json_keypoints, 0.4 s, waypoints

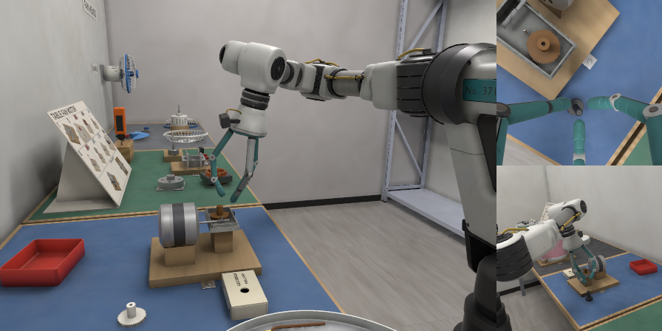R 429 -323 95, 24 -7 -97, 22 -97 12, 24, tips 0 -18 199, 16 9 199, -16 9 200. Camera 505 446 357, -14 -96 -24, -99 15 0
{"arm": {"points": [401.0, -315.4, 211.7, 424.5, -302.0, 92.7, 434.0, -344.8, 98.0], "thumb": [0.0, -18.5, 199.2], "index": [15.9, 9.2, 199.1], "middle": [-16.2, 9.3, 199.6]}}

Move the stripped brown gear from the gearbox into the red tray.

{"arm": {"points": [419.8, -242.8, 230.4, 448.2, -226.7, 112.8, 464.7, -266.9, 119.5], "thumb": [0.0, -18.0, 199.2], "index": [16.5, 9.9, 199.0], "middle": [-16.3, 9.3, 199.6]}}
